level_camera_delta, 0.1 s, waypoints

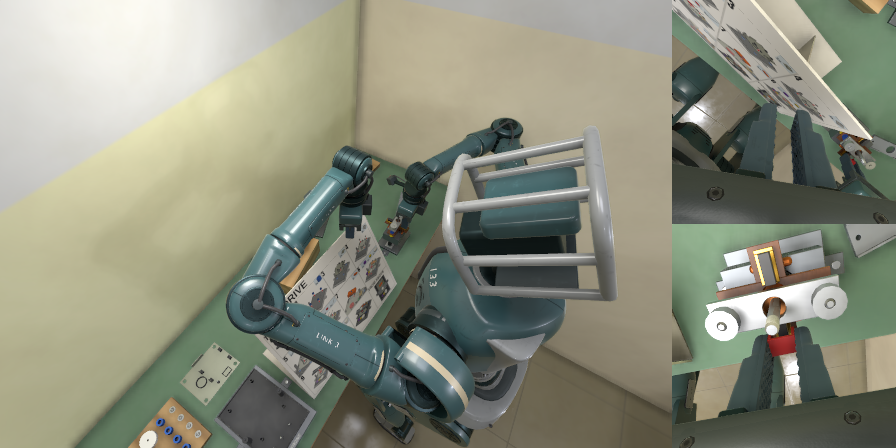R 217 833 631, -1 100 0, 54 1 84, 19. L 25 627 452, 0 100 0, 5 0 100, 14. Base. Camera 958, -1 80 60, 100 1 0

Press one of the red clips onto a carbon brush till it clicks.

R500505500500500500481 L500499500500500501500 B500500500
